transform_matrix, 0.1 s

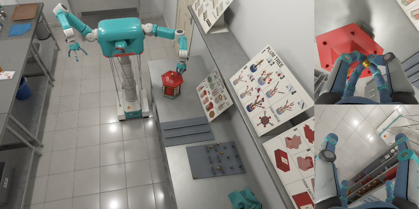R 291 -385 1284, 0 0 -100, 0 100 0, 126, tips 0 -73 123, 72 0 123, 0 72 123, -72 0 123. L 503 495 1131, 0 0 -100, 6 100 0, 9, tips 0 11 121, 12 0 121, 0 -12 121, -11 0 120. Base. Camera 1768 69 2451, -58 10 -81, 16 99 0
right matrix: -1.000 -0.001 0.000 0.291 -0.001 1.000 0.000 -0.385 0.000 0.000 -1.000 1.284; gripper: 0.126; thumb: 0.000 -0.073 0.123; index: 0.072 0.000 0.123; middle: 0.000 0.072 0.123; ring: -0.072 0.000 0.123
left matrix: -0.998 0.062 0.001 0.503 0.062 0.998 0.000 0.495 -0.001 0.000 -1.000 1.131; gripper: 0.009; thumb: 0.000 0.011 0.121; index: 0.012 0.000 0.121; middle: 0.000 -0.012 0.121; ring: -0.011 0.000 0.120
base: 0.000 0.000 0.000

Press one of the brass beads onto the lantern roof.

right matrix: -1.000 -0.001 -0.001 0.292 -0.001 1.000 0.000 -0.385 0.001 0.000 -1.000 1.284
left matrix: -0.998 0.062 0.000 0.504 0.062 0.998 0.000 0.495 0.000 0.000 -1.000 1.131; gripper: 0.000; thumb: 0.000 -0.022 0.088; index: -0.030 0.000 0.068; middle: 0.000 0.031 0.068; ring: 0.031 0.000 0.070
base: -0.029 0.000 0.000
